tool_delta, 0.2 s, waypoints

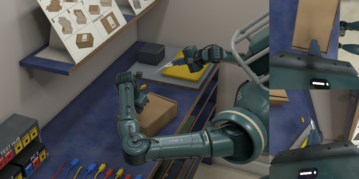R 148 845 1615, -76 41 50, -34 -91 24, 0. L -20 919 1351, 20 90 39, 79 9 -61, 0. Base. Camera 1851, -2 52 85, 100 4 0

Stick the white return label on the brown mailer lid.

R562489496500498501501 L500500500 B500500500
